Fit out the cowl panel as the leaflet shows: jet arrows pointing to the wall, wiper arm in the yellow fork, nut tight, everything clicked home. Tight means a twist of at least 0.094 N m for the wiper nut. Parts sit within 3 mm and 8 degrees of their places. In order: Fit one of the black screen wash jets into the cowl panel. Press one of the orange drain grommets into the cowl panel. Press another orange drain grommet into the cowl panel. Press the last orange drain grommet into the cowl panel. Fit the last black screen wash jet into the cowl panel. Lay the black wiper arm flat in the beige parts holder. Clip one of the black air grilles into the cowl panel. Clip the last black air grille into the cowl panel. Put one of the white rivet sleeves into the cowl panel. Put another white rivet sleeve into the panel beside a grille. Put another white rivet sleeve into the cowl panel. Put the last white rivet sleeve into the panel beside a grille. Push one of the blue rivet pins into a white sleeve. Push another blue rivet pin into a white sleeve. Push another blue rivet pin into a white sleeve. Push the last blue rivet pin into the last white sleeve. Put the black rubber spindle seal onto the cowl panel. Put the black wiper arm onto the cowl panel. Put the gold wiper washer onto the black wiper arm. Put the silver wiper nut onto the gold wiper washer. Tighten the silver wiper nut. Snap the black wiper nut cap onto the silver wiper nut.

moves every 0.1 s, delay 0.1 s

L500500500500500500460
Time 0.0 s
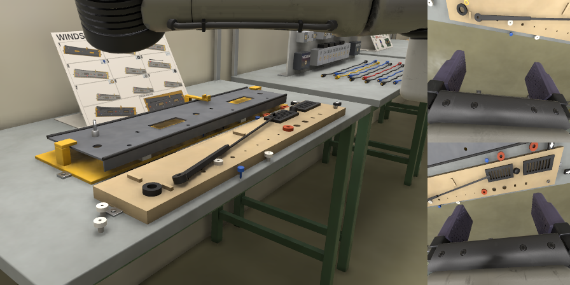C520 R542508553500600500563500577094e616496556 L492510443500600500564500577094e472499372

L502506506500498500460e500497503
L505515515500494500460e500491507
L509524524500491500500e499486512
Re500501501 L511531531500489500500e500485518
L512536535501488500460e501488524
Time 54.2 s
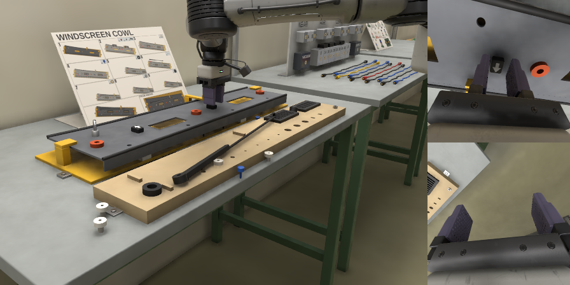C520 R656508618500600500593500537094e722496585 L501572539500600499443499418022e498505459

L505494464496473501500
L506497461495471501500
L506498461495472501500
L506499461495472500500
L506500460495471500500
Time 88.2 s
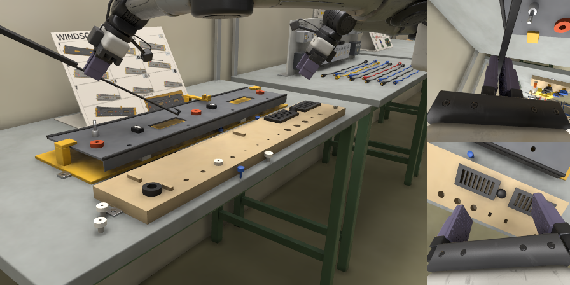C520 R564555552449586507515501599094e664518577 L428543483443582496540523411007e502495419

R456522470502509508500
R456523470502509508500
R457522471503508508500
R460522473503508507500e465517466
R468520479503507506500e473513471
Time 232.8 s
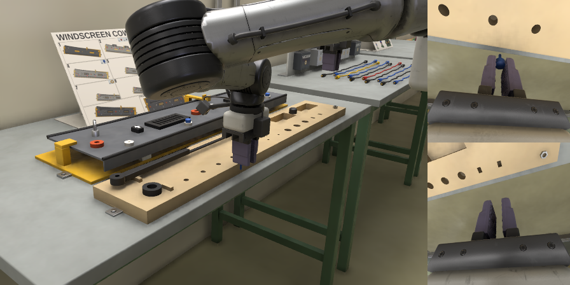C520 R588549548500600500569500572013e666508573 L517577445500600500562500578013e487513371

L487471503
L472480507
L459489510
L453495511e499492501
L451498512e498494504
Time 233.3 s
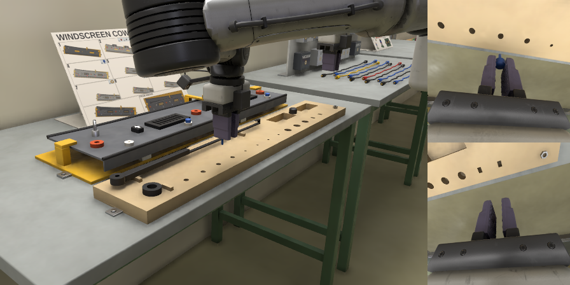C520 R588549548500600500569500572013e666508573 L504568448500600500562500578013e487508369

L451500512e497494508
L451501512e497498510
L450500512
L450500512
L451500512
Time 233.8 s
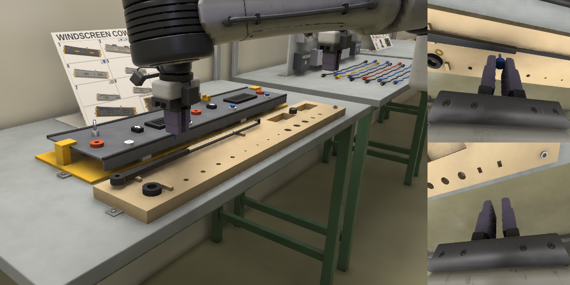C520 R588549548500600500569500572013e665507573 L476567455500600500562500578013e485506375

L453501512
L457503511
L465505509
L475506506
L487505503
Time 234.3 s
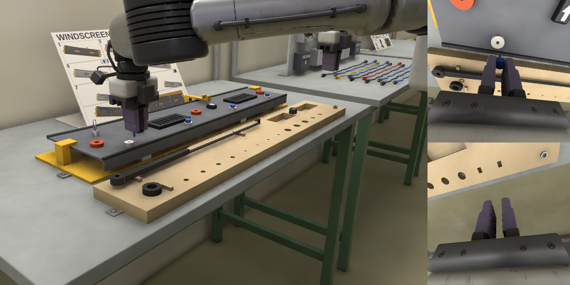C520 R588549548500600500569500572013e665507573 L456569460500600500562500578013e484508385

hold
hold
hold
hold
L500502500
L500505500
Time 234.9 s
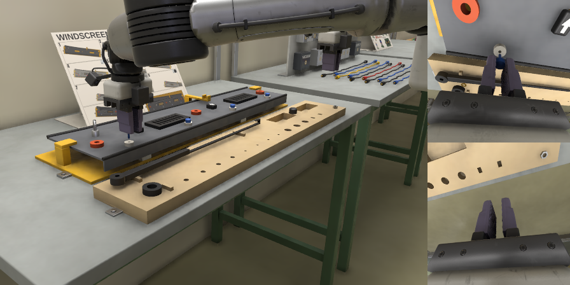C520 R588549548500600500569500572013e665507573 L455570460500600500562500578013e484508385

L500508500501500500500e500500500
L500508500
L500505500
hold
hold
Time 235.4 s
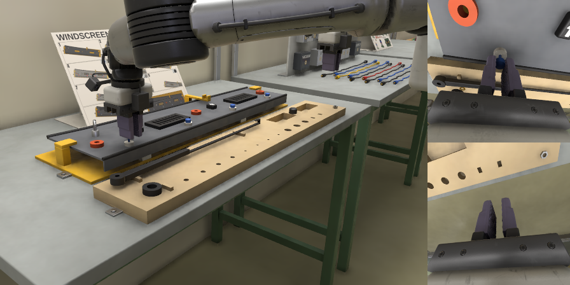C520 R588549548500600500569500572013e665507573 L455573460500600501562500578013e484509386

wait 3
L500500501
hold
hold
L500504501
L500507501
L500510500
L501511500
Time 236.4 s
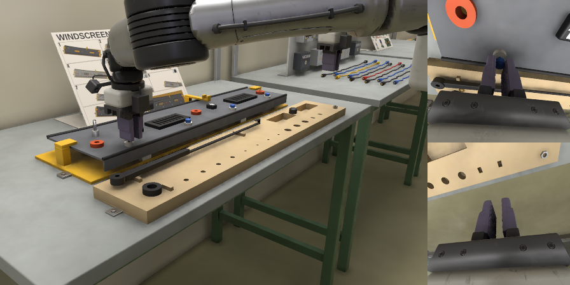C520 R588549548500600500569500572013e665507573 L455574460500600501562500578013e484509386

L501511500
L501512500
L501510500
hold
hold
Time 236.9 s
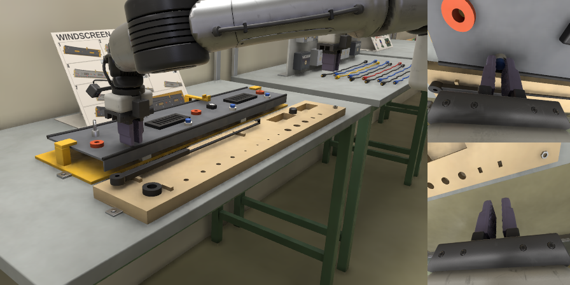C520 R587549548500600500569500572013e665507573 L454576460499600501562500578013e484511386

L501503500
L501500500
L501499500
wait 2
L500500501
L500500501500500500515
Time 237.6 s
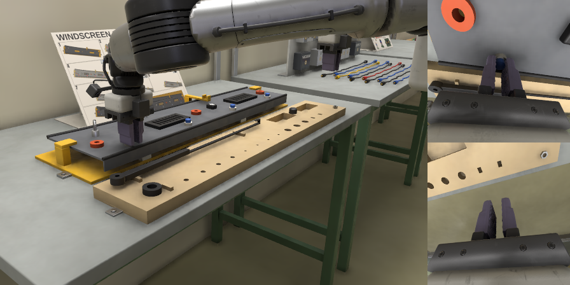C520 R588549548500600500569500572013e666507573 L455576460499600501562500578013e484511386

L500501501500500500510
hold
hold
hold
hold
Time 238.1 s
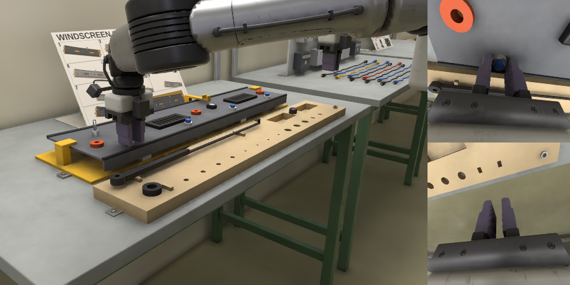C520 R588549548500600500569500572013e666507573 L455577461499600501562500578023e484511387

L500500499
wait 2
L500494500
L501487497500498500528
L506483485500491500500
L511484470500484500500
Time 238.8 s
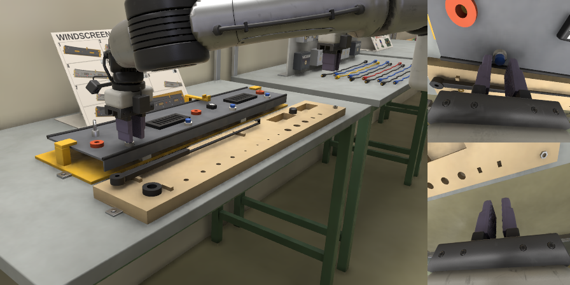C520 R588549548500600500569500572013e666507573 L456572458499600501558500581023e484509383

L516489457500477500500
L519495451500472499500e511489451
L521499449500470499500
L521500449499469499500
L521502450499469499500
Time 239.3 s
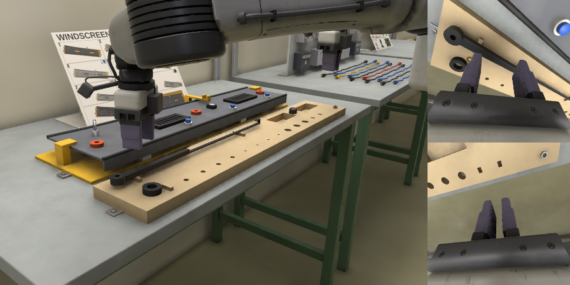C520 R588549548500600500569500572013e666507573 L464569436499600501519500598051e489505363

L519502453500470499500
L515504462500474499500
L510506473500479499500
L505504486500488500500
L502502495
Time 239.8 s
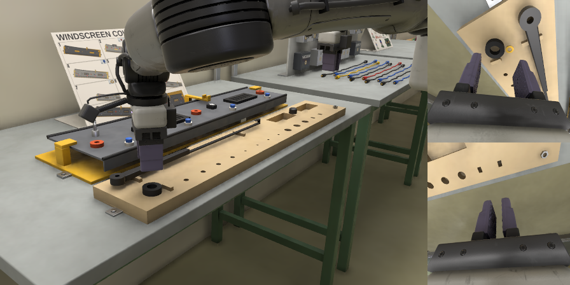C520 R588549548500600500569500572013e666507573 L472571417500600500473500596051e498502344

hold
hold
L500508500500495500500
L501517499500491500500
L501523500500493500500
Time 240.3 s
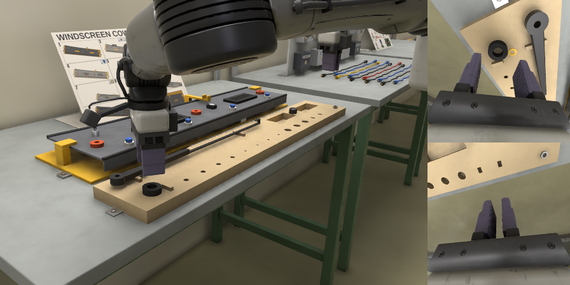C520 R588549548500600500569500572013e665507573 L472574416500600500465500594051e499503343

L501523500
L500520500
L500515500
L500508500
hold
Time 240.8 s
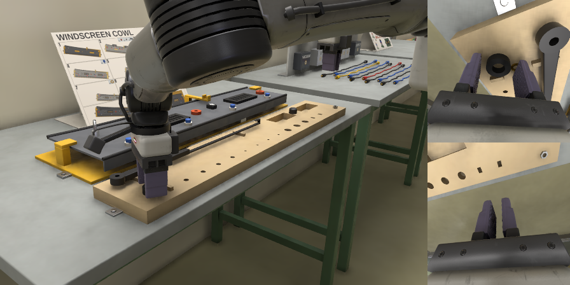C520 R588549548500600500569500572013e665507573 L472583416500600500463500593051e498505345

hold
L500500500500500500460
L500500500500500500460
L500500500500500500460
L500500500500500500460
L500500500500500500463
hold
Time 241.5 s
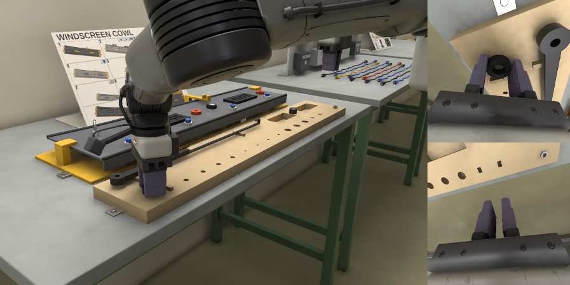C520 R588549548500600500569500572013e665507573 L472583416500600500463500593034e498505345

hold
hold
L500484500
L499469502
L490467513
L480475527
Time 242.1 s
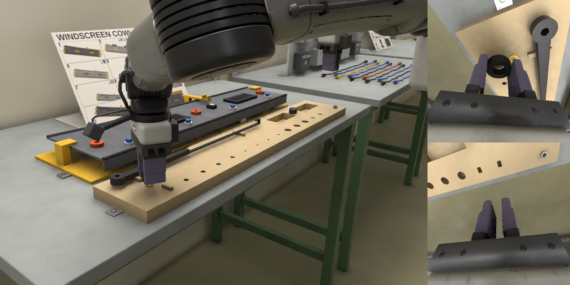C520 R588549548500600500569500572013e665507573 L471574418500600500463500593034e498503345

L473483540e480502535
L469488545e478503544
L467491547e479502548
L467493547
L467493547
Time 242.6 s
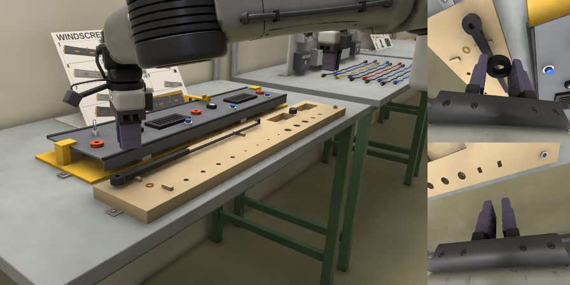C520 R588549548500600500569500572013e665508573 L455568440500600500463500593034e487505367

L468493547
L467493548
L467493547
L468493546
L469494543
